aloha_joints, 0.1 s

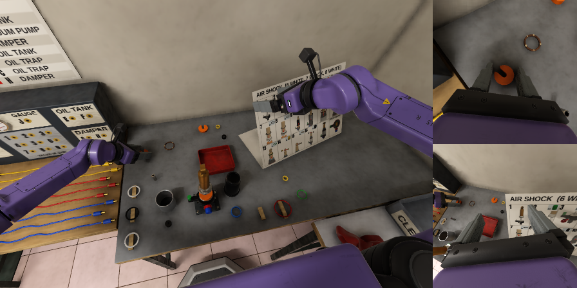R joints 86 89 105 131 64 57 7, 517 -266 288, 71 34 -62, 43 -90 0, 94. L joints 65 51 95 89 72 41 -23, 616 179 19, 44 -46 -77, -72 -69 0, 51. Torso joints 763. Base. Camera 123 -16 651, 59 -13 -80, -22 -98 0
[1.129, 0.898, 1.658, 1.551, 1.252, 0.721, -0.404, 0.55, 1.499, 1.555, 1.836, 2.279, 1.126, 0.998, 0.124, 1.00, 0.763, 0.000, 0.000, 0.000]

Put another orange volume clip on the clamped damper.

[1.131, 0.905, 1.658, 1.559, 1.253, 0.724, -0.404, 0.55, 1.500, 1.555, 1.836, 2.279, 1.126, 0.998, 0.124, 1.00, 0.763, 0.000, 0.000, 0.000]
